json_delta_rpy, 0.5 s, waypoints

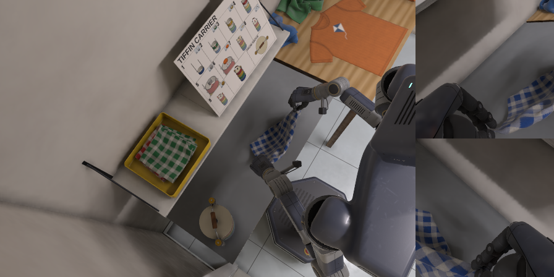R 357 -257 171, 5 12 -99, 96 25 8, 0, tips 14 38 125, 25 46 124, 6 50 125, -10 43 56, -22 42 51. L 339 46 182, 4 -16 -99, -93 35 -9, 0, tips 14 -39 125, 24 -51 126, 6 -51 125, -11 -43 56, -22 -42 51. Base. Camera 206 372 1484, 29 -21 -93, -82 -56 -13

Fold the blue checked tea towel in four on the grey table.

{"right": {"position": {"x": 13.8, "y": 30.3, "z": -44.5}, "rotation": {"roll": -0.5, "pitch": 1.2, "yaw": 2.0}, "thumb": {"thumb_x": 3.9, "thumb_y": 22.7, "thumb_z": -9.2}, "index": {"index_x": -5.3, "index_y": -8.4, "index_z": -3.4}, "middle": {"middle_x": -0.6, "middle_y": -9.8, "middle_z": -5.3}, "ring": {"ring_x": -0.4, "ring_y": -0.6, "ring_z": -0.4}, "little": {"little_x": 0.4, "little_y": 0.0, "little_z": 0.0}}, "left": {"position": {"x": 8.1, "y": 24.2, "z": -12.7}, "rotation": {"roll": 0.0, "pitch": 0.1, "yaw": -4.7}, "thumb": {"thumb_x": 2.9, "thumb_y": -20.6, "thumb_z": -7.8}, "index": {"index_x": -3.1, "index_y": 10.9, "index_z": -4.4}, "middle": {"middle_x": -0.6, "middle_y": 7.2, "middle_z": -4.1}, "ring": {"ring_x": -0.2, "ring_y": -0.3, "ring_z": -0.2}, "little": {"little_x": 0.6, "little_y": -0.1, "little_z": 0.6}}, "base": {"forward": 0.0, "left": 0.1, "turn_left": 0.0}}
